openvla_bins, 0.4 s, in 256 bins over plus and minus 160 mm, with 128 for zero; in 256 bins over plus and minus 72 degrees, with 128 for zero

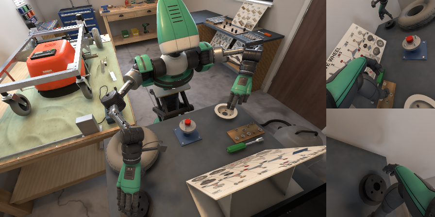R -87 301 557, 7 72 69, -14 70 -71, 96, tips 15 -22 117, 21 116 118, 4 117 119, -13 117 115, -28 114 96. L 330 -25 727, 7 73 68, 50 -61 61, 44, tips 16 -17 124, 23 -76 125, 6 -76 125, -10 -40 66, -22 -39 59. Base. Camera 690, -7 -72 -69

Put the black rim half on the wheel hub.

115 149 121 128 130 131 255 128 128 128 128 128 128 128 128 128 128 128 128 128 128 128 128 128 128 128 128 128 118 128 128 128 128 128 128 128 128 128 128 128 128 128 128 128 128 128 128
